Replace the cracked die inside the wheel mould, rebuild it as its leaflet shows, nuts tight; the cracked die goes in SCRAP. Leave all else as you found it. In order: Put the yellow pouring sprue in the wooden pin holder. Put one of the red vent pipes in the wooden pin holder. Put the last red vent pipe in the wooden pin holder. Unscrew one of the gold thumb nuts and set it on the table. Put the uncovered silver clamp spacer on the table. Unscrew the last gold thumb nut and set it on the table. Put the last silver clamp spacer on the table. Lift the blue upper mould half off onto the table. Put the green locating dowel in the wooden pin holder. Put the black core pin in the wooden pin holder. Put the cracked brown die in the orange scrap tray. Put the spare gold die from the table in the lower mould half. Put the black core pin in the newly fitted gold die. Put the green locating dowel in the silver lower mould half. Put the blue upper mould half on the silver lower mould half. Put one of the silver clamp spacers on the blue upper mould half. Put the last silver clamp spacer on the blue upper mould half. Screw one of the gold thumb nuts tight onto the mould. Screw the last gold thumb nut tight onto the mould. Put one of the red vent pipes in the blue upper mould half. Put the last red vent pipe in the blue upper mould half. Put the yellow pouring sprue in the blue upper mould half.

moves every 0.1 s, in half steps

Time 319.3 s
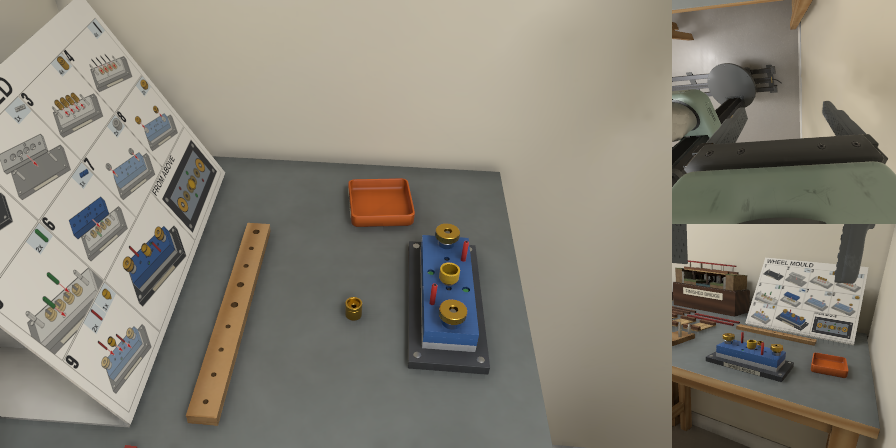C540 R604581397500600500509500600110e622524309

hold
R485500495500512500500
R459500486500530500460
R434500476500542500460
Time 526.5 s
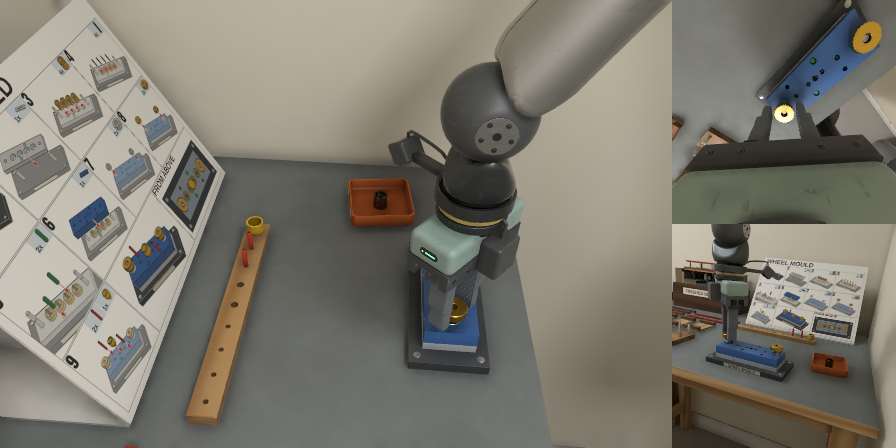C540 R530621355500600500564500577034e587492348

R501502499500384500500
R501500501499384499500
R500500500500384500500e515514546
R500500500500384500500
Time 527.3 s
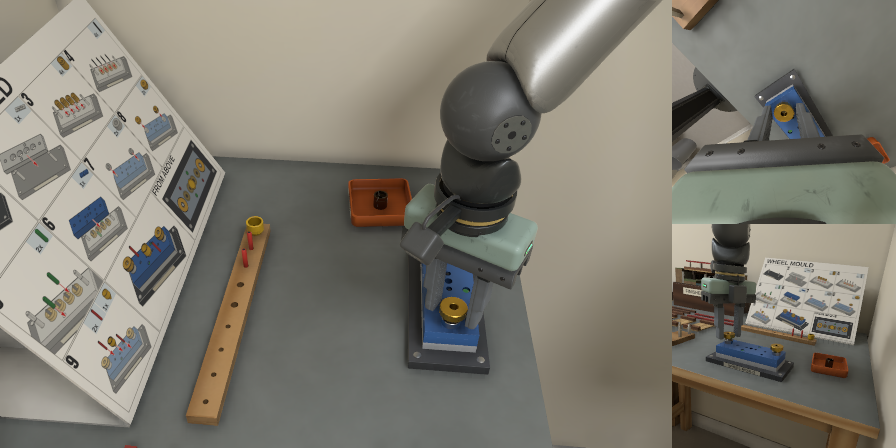C540 R530621355500600500411500546034e594499367

R500502500500384500500
R500502500500382500500
R500500500500382500500e514532547
R500500500500384500500
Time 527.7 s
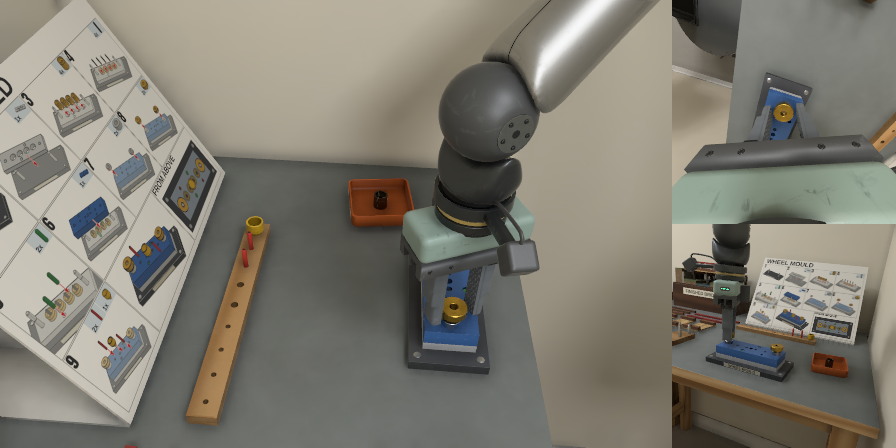C540 R530621355500600500409500459034e597505377

R500500500500384500500
R500500500500400500466e513532537
R500500500500484500500
R500502500500572500500
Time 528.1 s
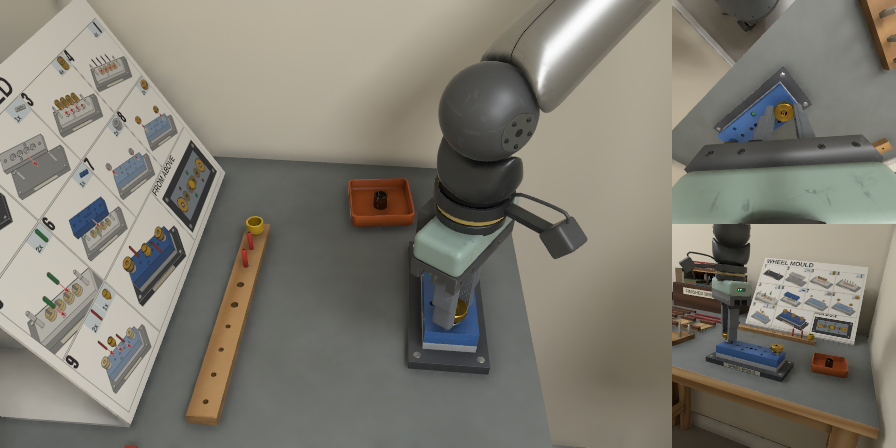C540 R530621355500600500430500429027e598510383

R500502500500612500500
R500502500500618500500e489468459
R500502500500618500500
R499502499500618500500
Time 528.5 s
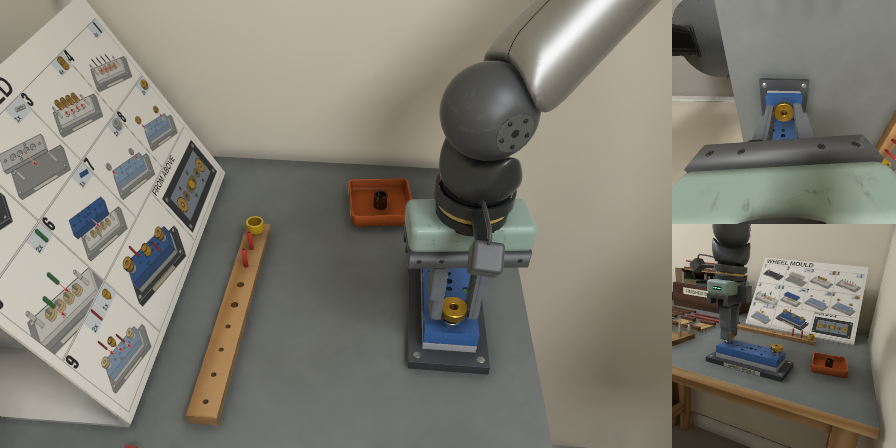C540 R530621355500600500401500510027e596503374

R499502499500618500500
R499502499500616500500e486476458
R499502499500616500500
R499502499500616500500
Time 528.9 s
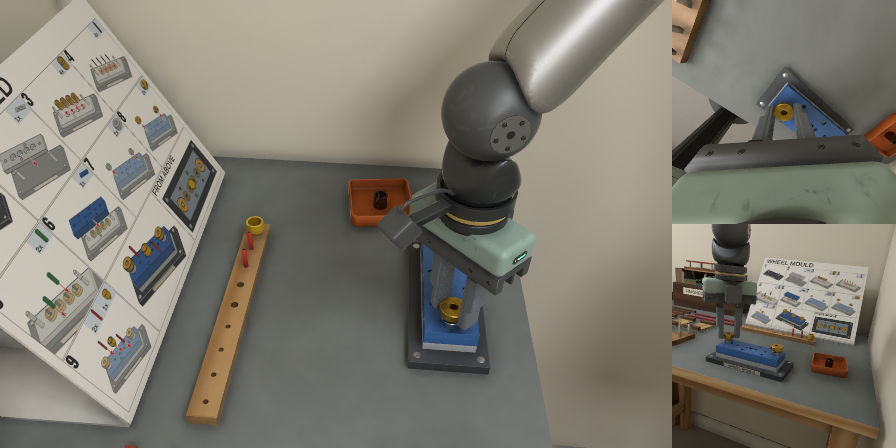C540 R530621355500600500445500584027e593497364

R497502500500618500500
R497502500500618500500e486488461
R497502500500616500500
R497502500500616500500
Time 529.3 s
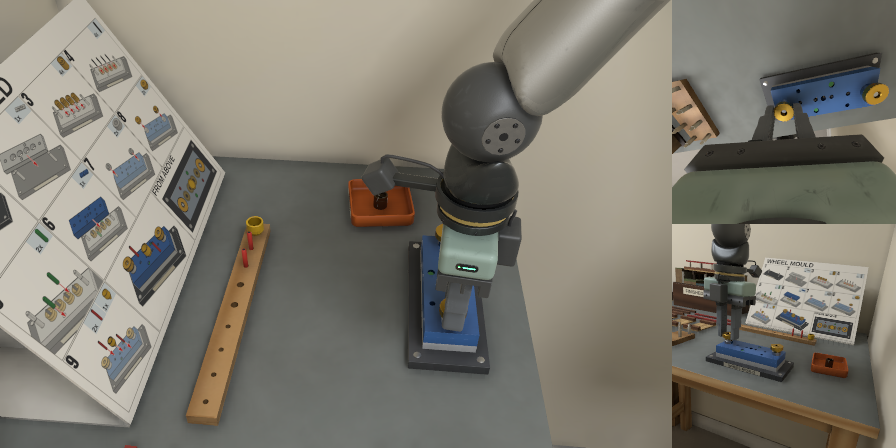C540 R530621355500600500532500595027e590494354

R497502500500616500500
R499502501500618500500
R499502501500618500500e486494467
R499502501500616500500
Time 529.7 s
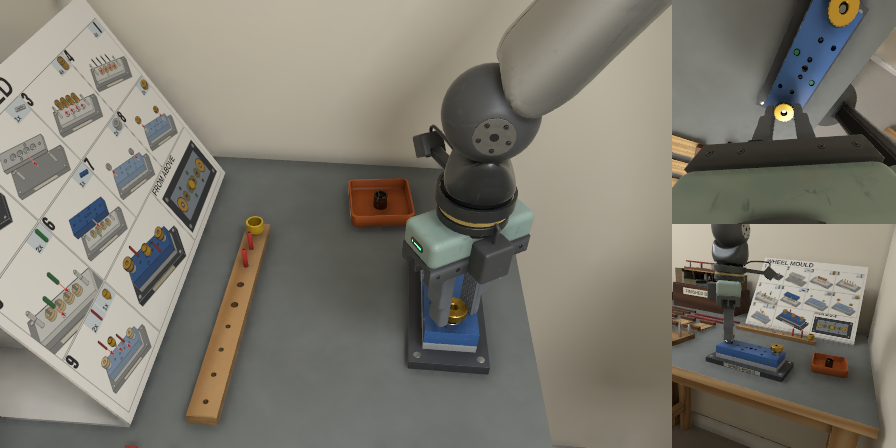C540 R530621355500600500594500534027e586492346

R499502501500616500500
R499502501500616500500
R499502501500616500500e488500470
R499502501500618500500
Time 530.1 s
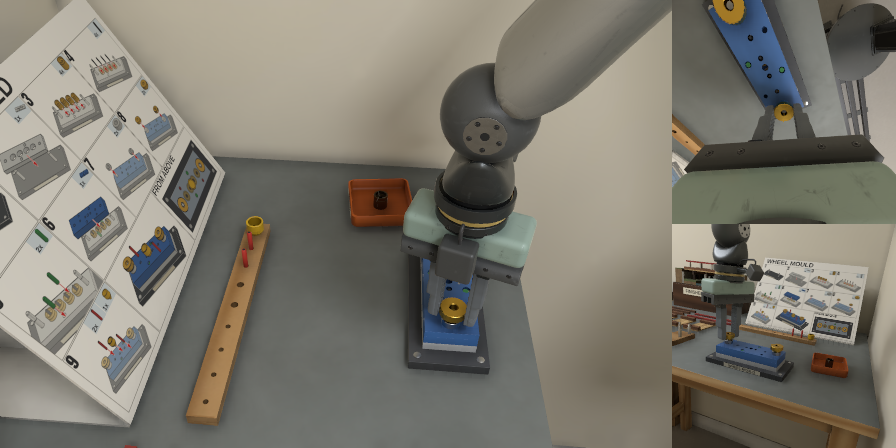C540 R530621355500600500586500448027e584491338

R500502503500618500500
R500502503500608500500
R500500503500568500500
hold
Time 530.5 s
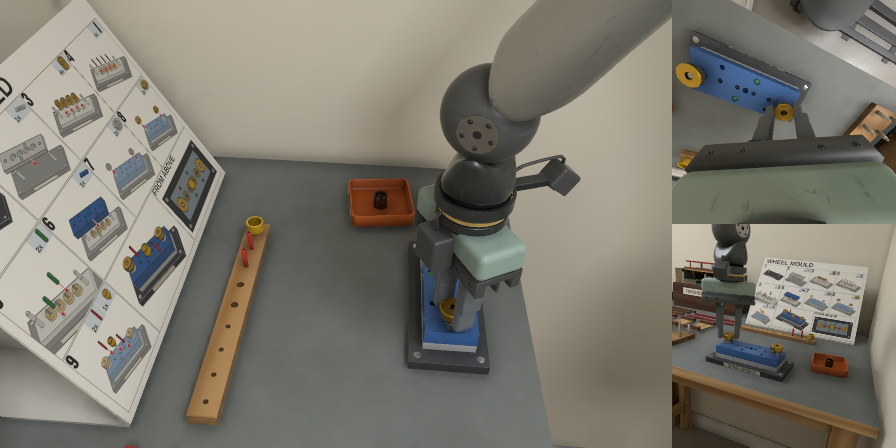C540 R530621355500600500538500407027e581491332

hold
hold
R500500500500500500500
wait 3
R501500501500448500510
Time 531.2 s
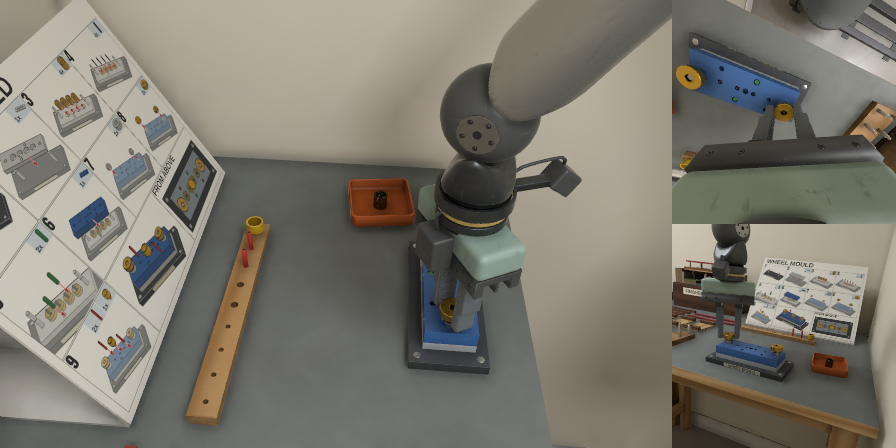C540 R530621355500600500537500407027e581491331

R501500501500398500507
R501500501500384500500
R499502499500384500500
R499502499500384500500
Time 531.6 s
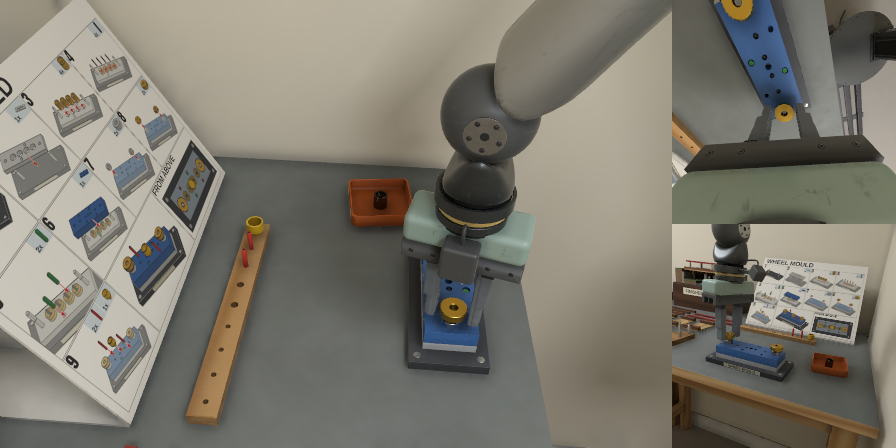C540 R530621355500600500597500476034e584491338

R500500500500384500500e514504539
R500500500500384500500
R501500501500384500500
R500500500500384500500
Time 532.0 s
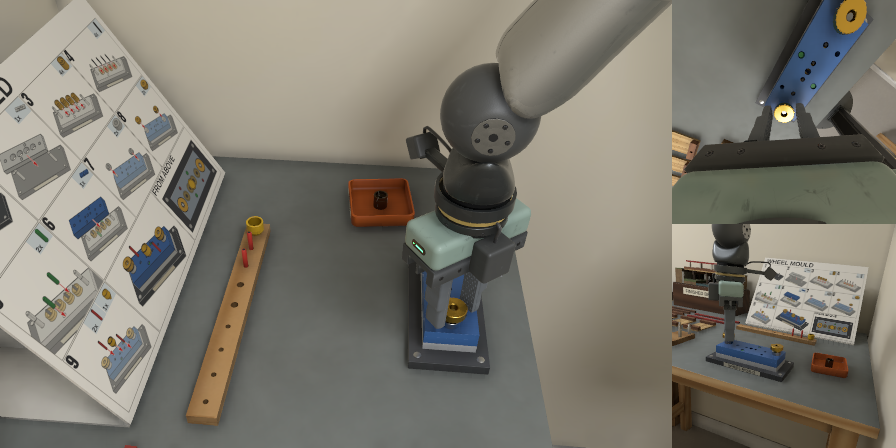C540 R530621355500600500580500560034e587492346

R500500500500382500500e513508540
R500500500500384500500
R500500500500384500500
R500500500500384500500e514512542
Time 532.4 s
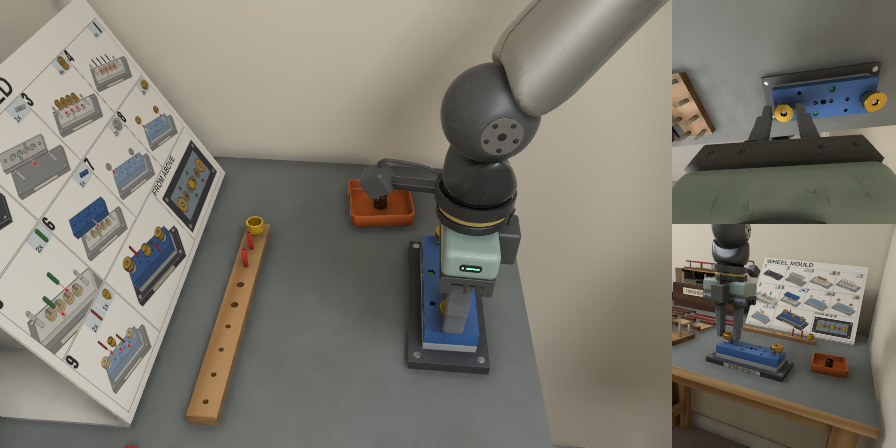C540 R530621355500600500502500600034e589494354

R500502500500384500500
R500500500500384500500
R500500500500384500500e514518544
R500500500500384500500
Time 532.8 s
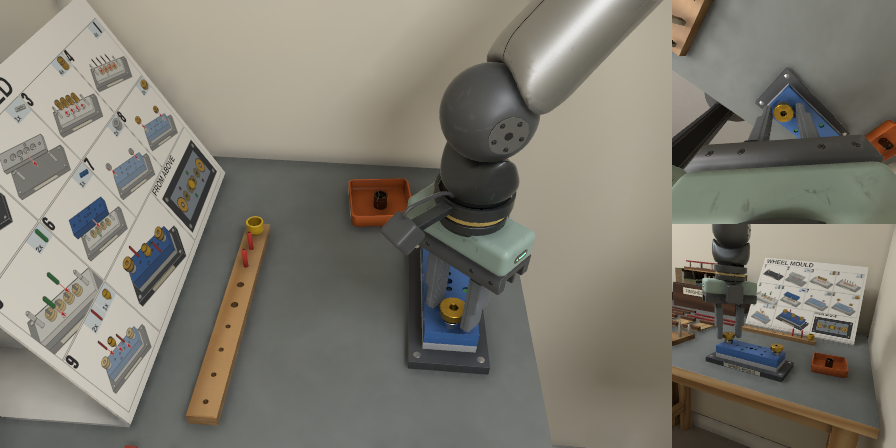C540 R530621355500600500424500564034e593497364

R500502500500384500500
R500502500500384500500e515526546
R500500500500384500500
R500500500500384500500
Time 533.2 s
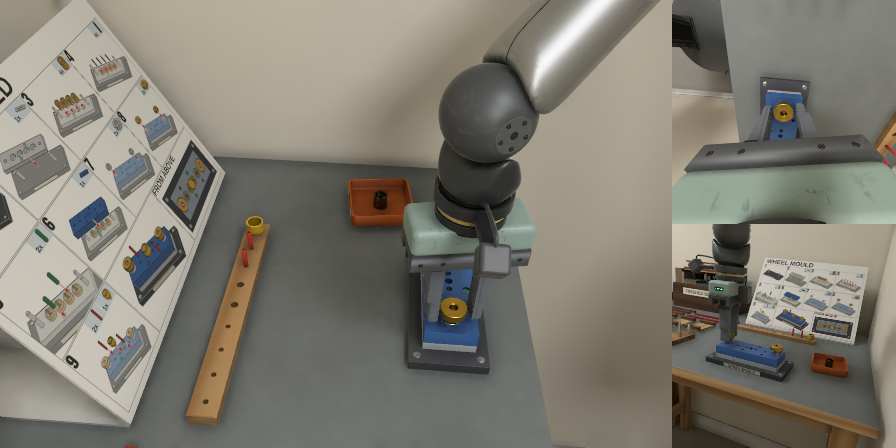C540 R530621355500600500402500480034e596503373

R500500500500384500500e515534546
R500500500500384500500
R500500500500400500466
R501500499500482500500
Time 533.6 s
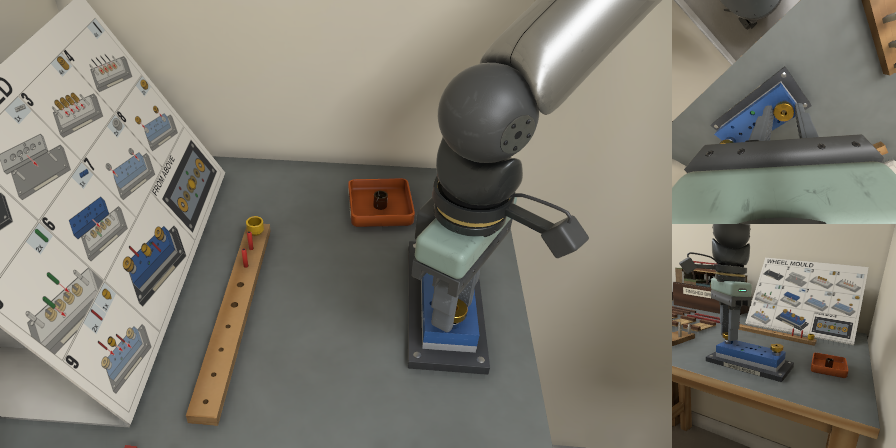C540 R530621355500600500441500419027e598510382

R500502500500570500500e494480479
R501502499500610500500
R501502499499620501500
R500502500500618500500
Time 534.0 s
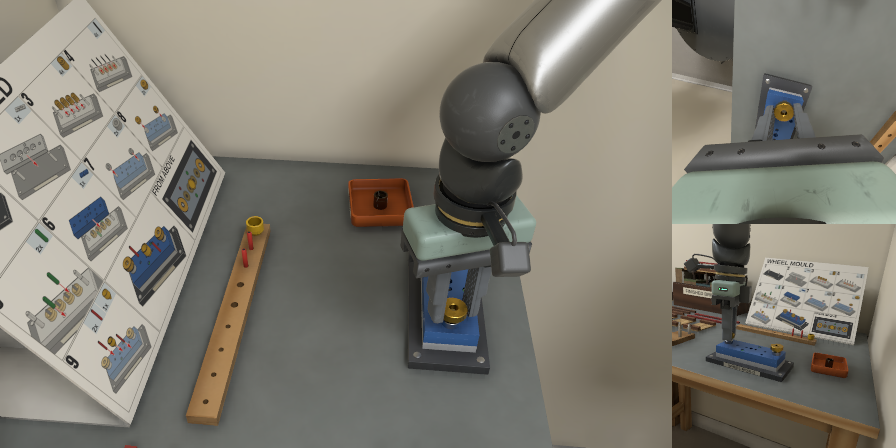C540 R530621355500600500401500487027e596504375

R499502499500616500500e486474458
R499502499500618500500
R499502499500618500500
R499502499500616500500
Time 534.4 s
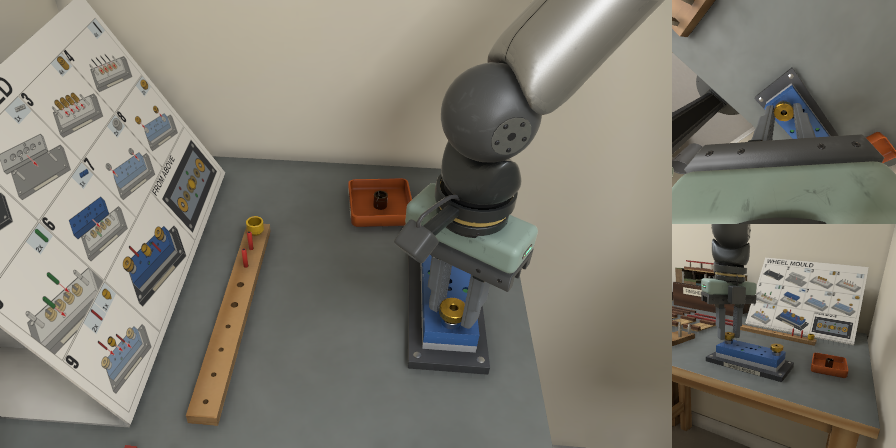C540 R530621355500600500428500569027e593498365

R497502500500618500500
R497502500500618500500e486484461
R497502500500616500500
R497502500500616500500
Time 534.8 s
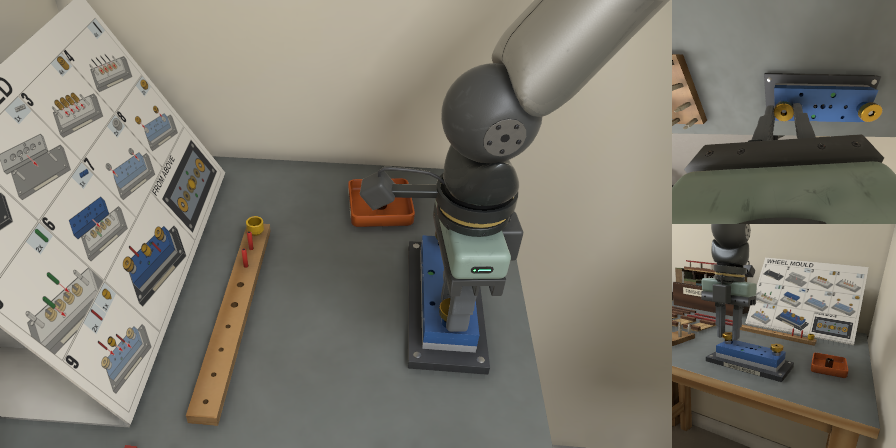C540 R530621355500600500509500600027e590494356

R497502500500616500500
R496502501500618500500
R497502503500618500500e487494468
R497502503500618500500
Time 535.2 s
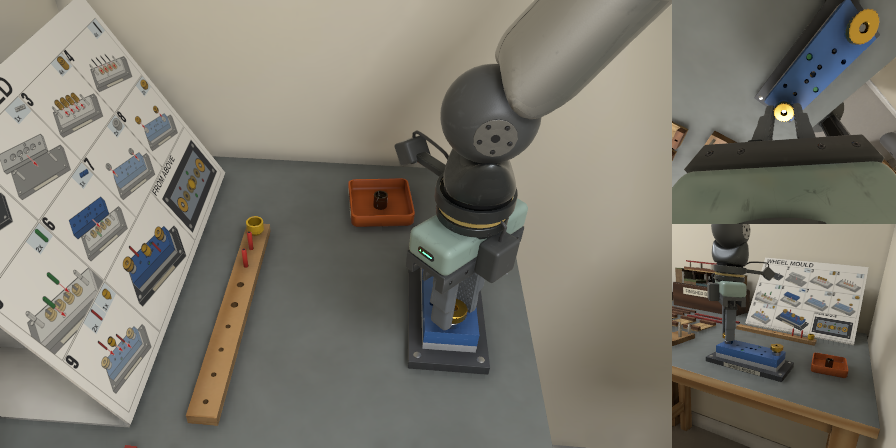C540 R530621355500600500584500554027e587492347

R497500503500616500500
R497500503501616501500
R497500503503618500500
R500500503501618499500
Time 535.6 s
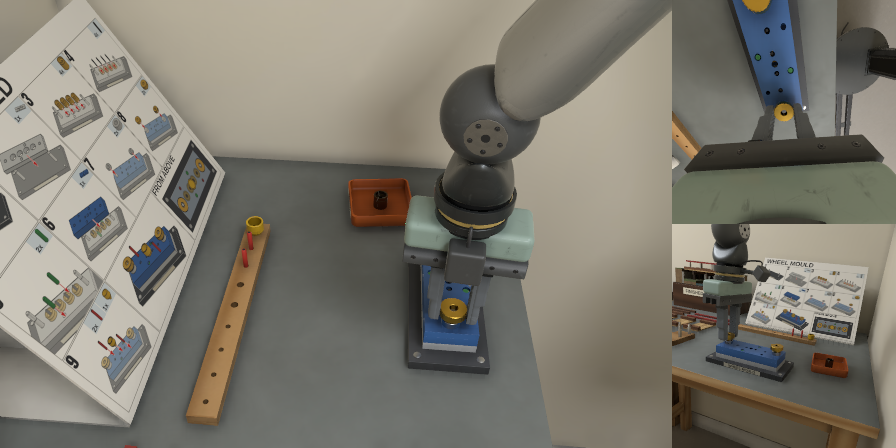C540 R530621355500600500595500468027e584491339

R500500503500618500500e490500471
R500500503500616500500
R500500503500600500510
R500500503500518500507
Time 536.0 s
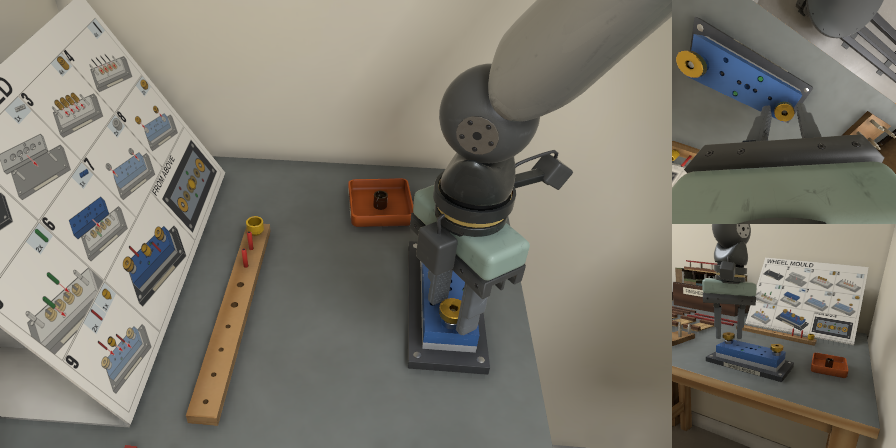C540 R530621355500600500549500413037e581492332

R500500500500430500500
R501500501500390500500
R500500500500382500500e513500537
R500502500500382500500
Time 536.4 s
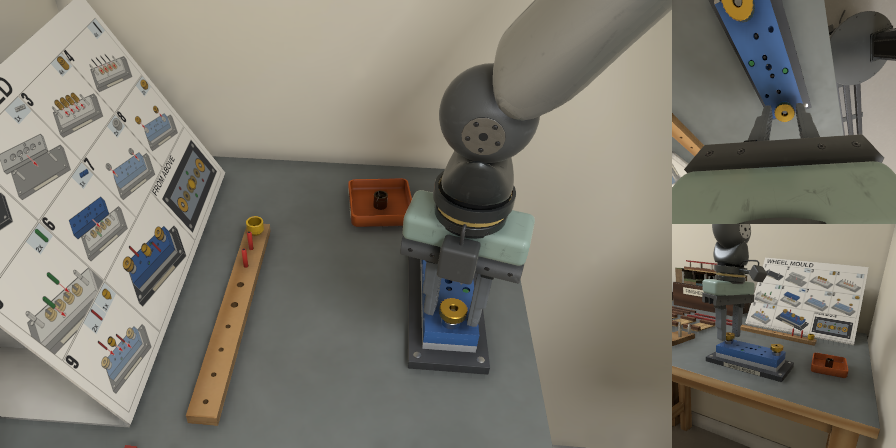C540 R530621355500600500597500476034e584491338

R500502500500384500500
R501500499500384500500e514504536
R500500500500384500500
R500500500500384500500
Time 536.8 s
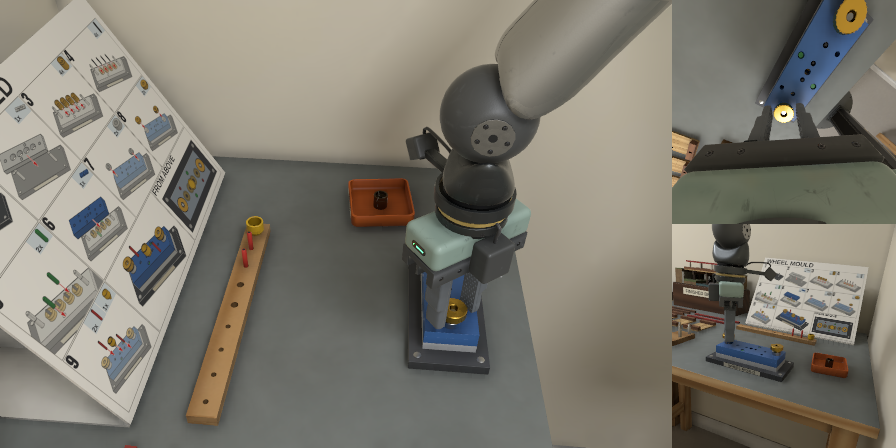C540 R530621355500600500586500551034e586492346

R499500499500384500500e513508540
R500500500500384500500
R501500501500384500500
R500500500500382500500
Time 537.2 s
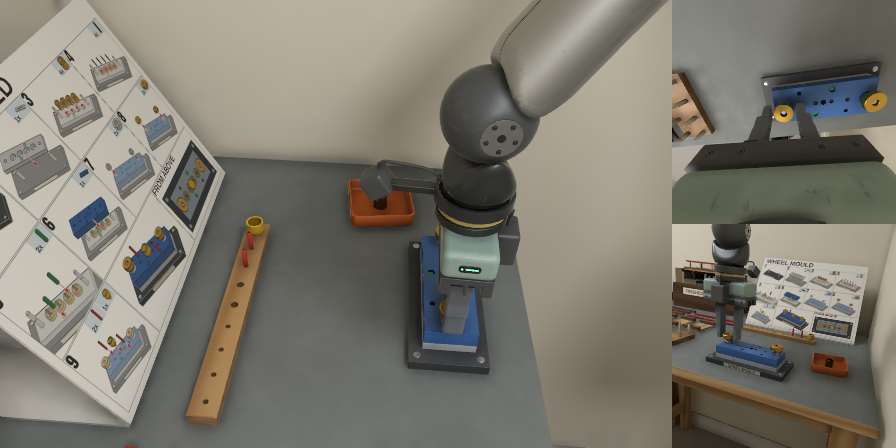C540 R530621355500600500502500600034e589494354

R500500500500384500500e514516544
R500500500500384500500
R500502500500384500500
R500502500500384500500
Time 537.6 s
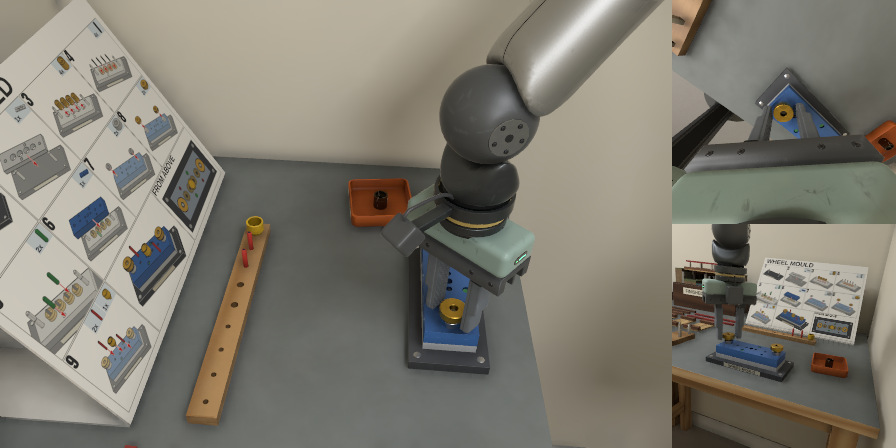C540 R530621355500600500423500564034e592498364

R500500500500384500500e515524546
R500500500500384500500
R500500500500384500500
R500500500500384500500e515532546
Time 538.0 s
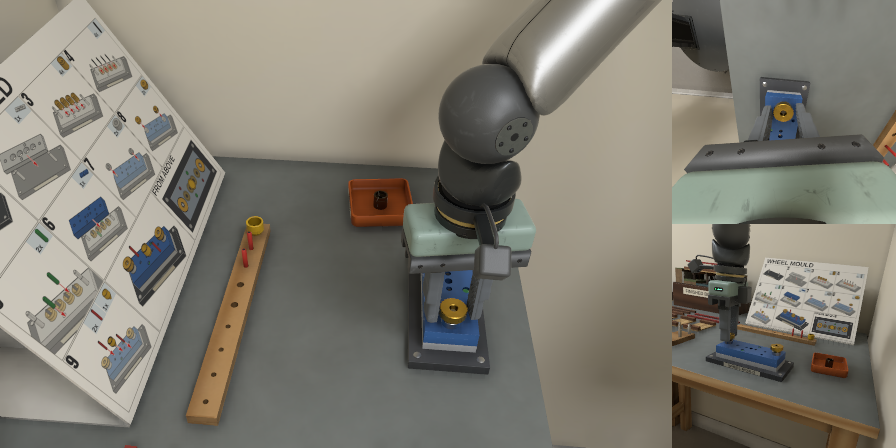C540 R530621355500600500402500480034e595503374

R500500500500384500500
R500502500500384500500
R501500499500390500500
R500500500500432500500
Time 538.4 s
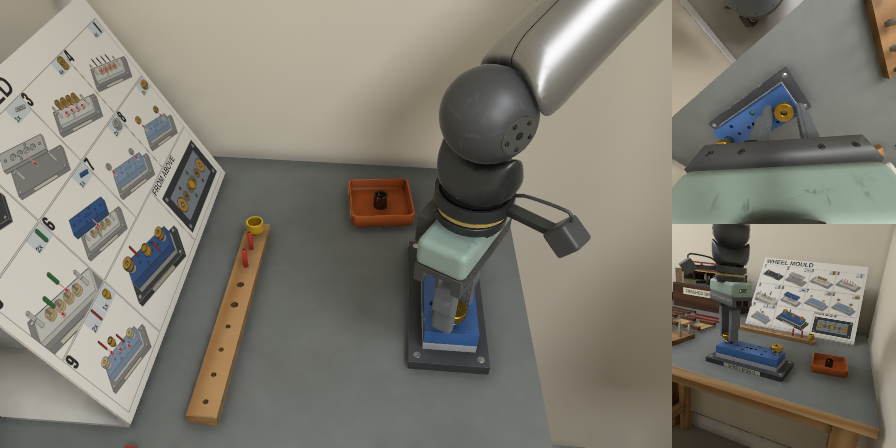C540 R530621355500600500448500415034e598510383

R500500500
R500500500500498500500
hold
R500500500500508500466
